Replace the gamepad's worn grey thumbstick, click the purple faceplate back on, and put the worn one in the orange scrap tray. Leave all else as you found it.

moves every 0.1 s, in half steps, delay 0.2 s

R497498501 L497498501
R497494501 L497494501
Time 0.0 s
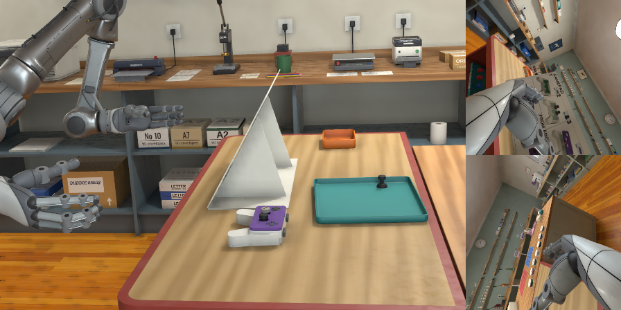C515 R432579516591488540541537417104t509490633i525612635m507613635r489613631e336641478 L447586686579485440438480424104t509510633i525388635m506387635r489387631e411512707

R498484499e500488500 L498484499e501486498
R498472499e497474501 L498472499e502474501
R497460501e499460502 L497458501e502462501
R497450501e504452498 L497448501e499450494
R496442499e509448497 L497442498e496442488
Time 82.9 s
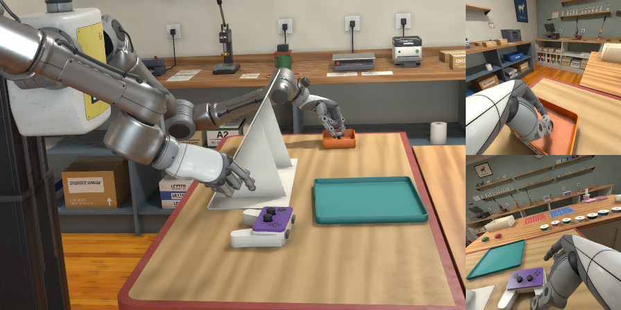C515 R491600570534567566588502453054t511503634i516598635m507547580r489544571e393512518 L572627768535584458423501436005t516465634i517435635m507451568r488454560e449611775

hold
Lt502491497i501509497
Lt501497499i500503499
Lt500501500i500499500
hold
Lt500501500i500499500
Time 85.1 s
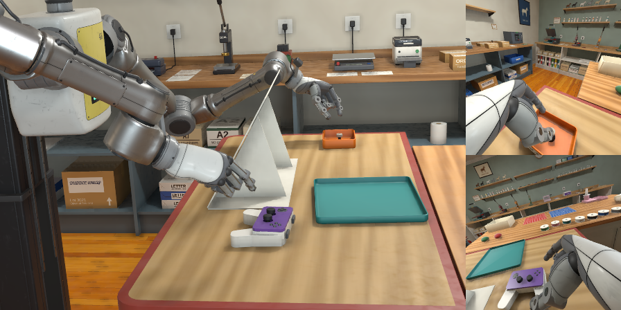C515 R491600570534567566588502453054t511503634i516598635m507547580r489544571e393512518 L568611772540579453423500436019t515474634i516424636m507453580r489457571e448609779

L470462540482500488500
L479472527488500489500
L488484514
L495494504497500498500
hold
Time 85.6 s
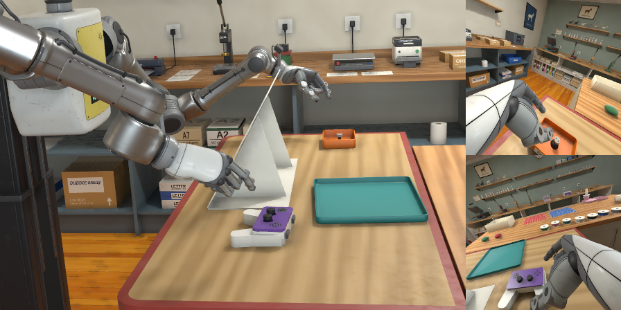C515 R491600570534567566588502452054t511503634i516598635m507547580r489544571e392512518 L561600781549565441423500436019t515474634i516424636m507453580r489457571e439609786

hold
hold
hold
hold
hold
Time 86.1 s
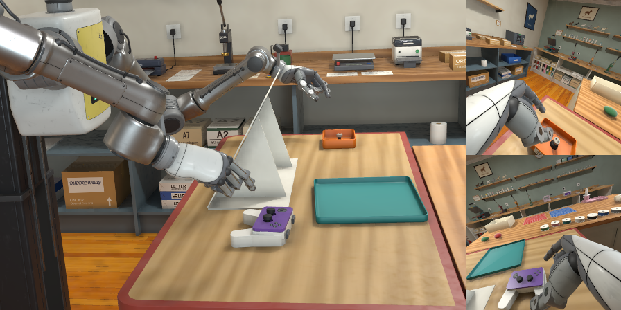C515 R491600570534567566588502453054t511503634i516598635m507547580r489544571e393512518 L561600782549564441423500436019t515474634i516424636m507453580r489457571e438609786

hold
hold
hold
hold
hold
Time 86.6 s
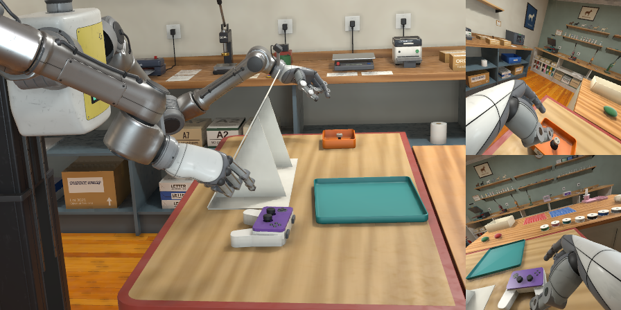C515 R491600570534567566588502453054t511503634i516598635m507547580r489544571e393512518 L561600782549564441423500436019t515474634i516424636m507453580r489457571e438609786

done
